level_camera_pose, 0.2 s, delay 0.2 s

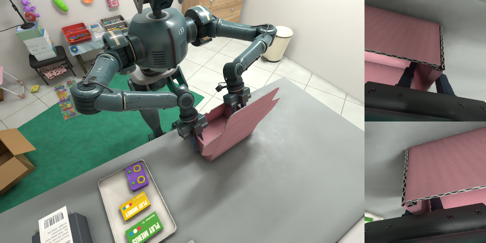R 55 639 364, 28 87 -40, 83 -1 56, 18. L 245 624 500, 26 87 -41, 83 1 56, 41. Base. Camera 661, -1 79 61, 100 2 0
R514660341528587460583499556018 L561656375526587459583501556041 B500500500

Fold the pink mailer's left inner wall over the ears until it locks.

R514665341528586458583500556018 L562656375527587459583500556000
